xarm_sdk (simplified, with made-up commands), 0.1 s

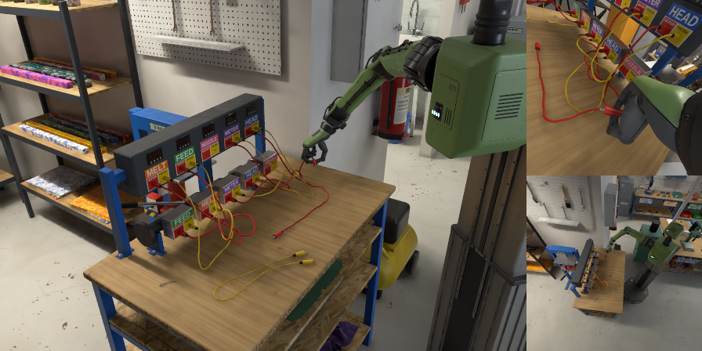R 209 -627 88, 1 19 -98, 98 -20 -3, 2, tips 18 34 106, 18 57 108, 6 45 63, -10 43 56. Base. Camera 718 812 855, -18 -86 -47, -97 22 -3
arm.set_servo_cartesian([209.4, -626.8, 88.2, -178.4, -10.8, 78.4])
arm.set_gripper_position(22)
arm.move_thumb(17.6, 33.9, 106.2)
arm.move_index(18.4, 57.5, 107.7)
arm.move_middle(6.2, 45.2, 62.6)
arm.move_ring(-9.9, 42.7, 55.8)
base.move(0.0, 0.0, 0.0)

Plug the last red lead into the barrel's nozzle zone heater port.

arm.set_servo_cartesian([236.3, -658.5, 86.2, -180.8, -5.9, 67.0])
arm.set_gripper_position(0)
arm.move_thumb(19.0, 53.9, 94.1)
arm.move_index(23.4, 36.5, 92.7)
arm.move_middle(6.2, 44.4, 63.0)
arm.move_ring(-9.9, 42.8, 55.8)
